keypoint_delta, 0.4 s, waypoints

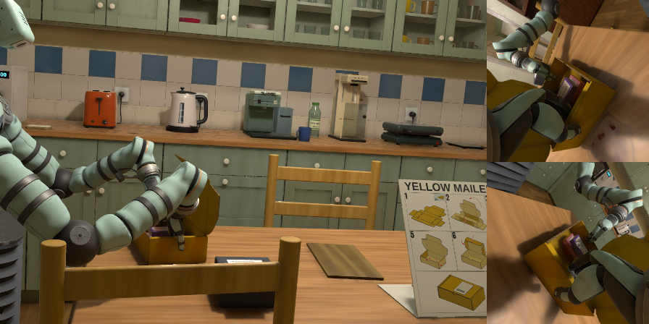R -127 410 1382, 17 98 8, -40 0 92, 19, tips 13 24 105, 17 55 105, 4 55 105. L -206 400 1588, 29 95 12, -35 -1 94, 16, tips 13 -25 104, 18 -54 105, 4 -53 105. Base. Camera 460, 1 14 99, 100 -8 0

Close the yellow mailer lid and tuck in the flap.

R498456498506500494500499510t500496500i501504500m500504500 L497465500500498511508498492t500504500i500495500m499495500 B500500500
